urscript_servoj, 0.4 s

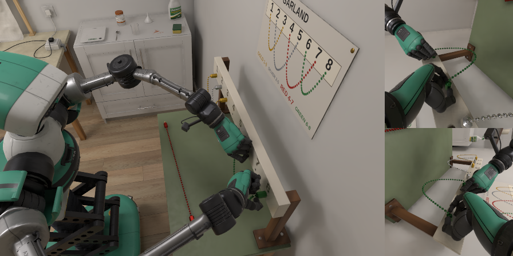R joints 130 58 -111 82 127 -43 -100, 691 -276 245, 79 -7 -61, 0 99 -12, 4, tips 18 32 106, 19 59 107, 7 43 72, -10 40 64, -21 39 58. L joints 118 6 -96 60 93 -39 -55, 712 -117 245, 79 4 -62, 4 99 12, 5, tips 18 -33 106, 18 -60 108, 6 -45 62, -10 -43 56, -22 -42 51. Torso joints 172. Base. Camera 472 -562 869, 10 67 -73, 99 -17 -2
servoj([2.2710, 1.0191, -1.9408, 1.4271, 2.2188, -0.7513, -1.7422]) # right
rq_move(244) # right
set_thumb([0.018, 0.032, 0.106]) # right
set_index([0.019, 0.059, 0.107]) # right
set_middle([0.007, 0.043, 0.072]) # right
set_ring([-0.010, 0.040, 0.064]) # right
set_little([-0.021, 0.039, 0.058]) # right
servoj([2.0616, 0.1059, -1.6808, 1.0420, 1.6169, -0.6872, -0.9514]) # left
rq_move(242) # left
set_thumb([0.018, -0.033, 0.106]) # left
set_index([0.018, -0.060, 0.108]) # left
set_middle([0.006, -0.045, 0.062]) # left
set_ring([-0.010, -0.043, 0.056]) # left
set_little([-0.022, -0.042, 0.051]) # left
set_torso([0.172])
set_base([0.000, 0.000, 0.0000])

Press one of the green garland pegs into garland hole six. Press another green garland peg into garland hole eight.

servoj([2.3673, 1.1573, -1.9874, 1.6566, 2.0670, -0.7315, -1.5601]) # right
rq_move(212) # right
set_thumb([0.017, 0.026, 0.107]) # right
set_index([0.017, 0.069, 0.108]) # right
set_middle([0.007, 0.043, 0.073]) # right
set_ring([-0.010, 0.040, 0.065]) # right
set_little([-0.021, 0.039, 0.059]) # right
servoj([2.1549, 0.2158, -1.7554, 1.3189, 1.4667, -0.6780, -0.6444]) # left
rq_move(214) # left
set_thumb([0.017, -0.025, 0.107]) # left
set_index([0.017, -0.069, 0.108]) # left
set_middle([0.006, -0.044, 0.067]) # left
set_ring([-0.010, -0.042, 0.059]) # left
set_little([-0.022, -0.040, 0.053]) # left
set_torso([0.171])
set_base([0.000, 0.000, 0.0001])
